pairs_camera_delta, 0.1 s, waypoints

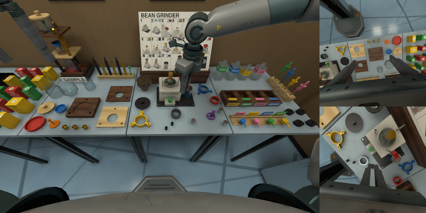R 117 -82 564, 0 62 78, 69 -56 45, 14. L -412 -152 363, 0 62 79, -100 1 -1, 128. Base. Camera 544, 0 -61 -79

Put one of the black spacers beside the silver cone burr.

R: position x=-12 y=-73 z=+19 rotation rx=+0.4 ry=-8.6 rz=-11.0 grip=-2 | L: position x=+0 y=+0 z=+0 | base forward=+0 left=+0 turn_left=+0.0
